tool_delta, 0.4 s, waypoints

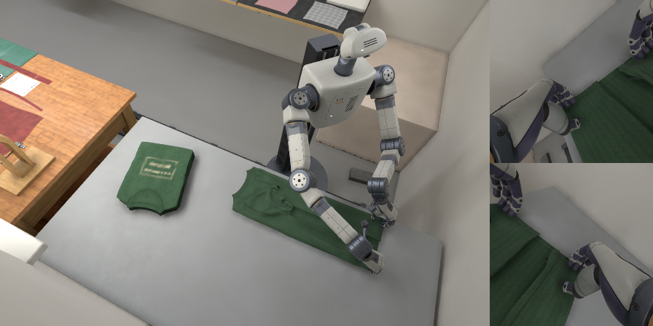R 561 1277 346, -1 100 10, 95 4 -31, 32, tips 15 23 124, 21 71 125, 4 70 125, -13 71 122, -28 73 109. L 654 1276 519, -8 99 -6, -84 -4 53, 32, tips 15 -23 124, 21 -70 125, 4 -70 126, -12 -71 122, -28 -73 109. Base. Camera 1299, 3 84 54, 100 -4 0

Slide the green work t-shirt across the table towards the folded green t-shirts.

R499500507500500501501t500500500i500500500m500500500r500500500l500500500 L500499507501499500501t500500500i500500499m500500500r500501500l500501500 B500500500
